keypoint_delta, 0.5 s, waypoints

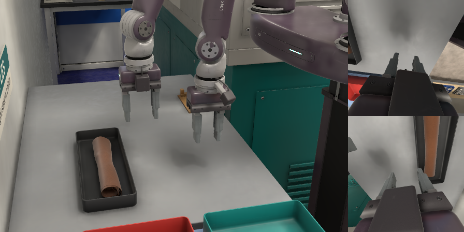R -81 475 1038, 1 100 1, -97 1 -23, 60. L 81 505 979, 0 100 0, 98 0 22, 40. Base. Camera 608, 0 42 91, 100 0 0

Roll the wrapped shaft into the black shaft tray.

done
